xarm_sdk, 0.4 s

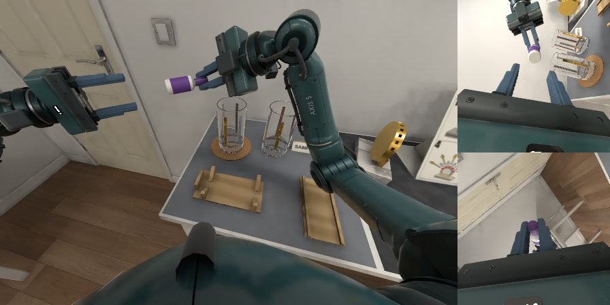R 500 -8 314, 49 73 -47, -54 -16 -82, 16. L 456 155 314, 28 -96 -1, -2 0 -100, 50. Base. Head -8 45. Camera 110 -12 464, 70 -10 -71, -14 -99 0
right.set_servo_cartesian([499.7, -7.6, 314.0, -119.6, 18.7, -44.1])
right.set_gripper_position(123)
left.set_servo_cartesian([456.5, 155.5, 313.6, -90.3, -0.8, -163.6])
left.set_gripper_position(383)
base.move(0.0, 0.0, 0.0)
head.move(-8.1, 45.2)

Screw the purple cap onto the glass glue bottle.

right.set_servo_cartesian([499.5, -7.5, 314.2, -119.5, 18.7, -44.1])
right.set_gripper_position(0)
left.set_servo_cartesian([456.5, 155.8, 313.5, -90.3, -0.8, -163.6])
base.move(1.9, -1.9, 0.7)
head.move(-8.0, 45.1)
